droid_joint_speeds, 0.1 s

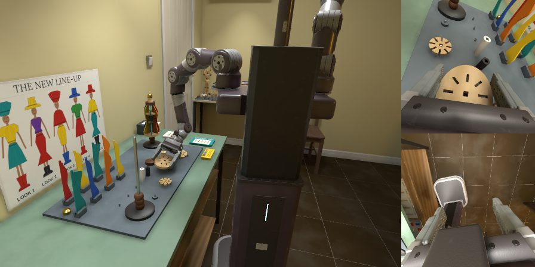R joints 21 8 25 128 0 19 -21, 304 -279 350, 0 0 -100, 0 -100 0, 94. L joints 54 88 23 84 89 -55 -146, 40 474 70, -76 36 -55, 30 93 21, 91. Torso joints 885. Base. Camera -1003 197 621, 93 8 -35, 10 -99 2

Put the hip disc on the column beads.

[0.00, 0.00, 0.00, 0.00, 0.00, 0.00, 0.00, 0.00, -0.05, -0.12, 0.08, 0.05, 0.07, 0.00, 0.52, 0.14, 0.000, 0.000, 0.000, 0.00]
